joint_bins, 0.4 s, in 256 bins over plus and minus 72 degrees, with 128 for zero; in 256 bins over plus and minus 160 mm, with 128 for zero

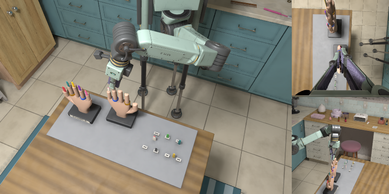R joints -21 109 63 93 60 101 29, 604 -284 234, -9 -24 -97, -92 39 -1, 2. Torso joints 619. Camera 1144 -201 919, -57 4 -82, 6 100 1

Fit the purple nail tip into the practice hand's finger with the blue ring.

127 126 129 130 129 126 128 0 128
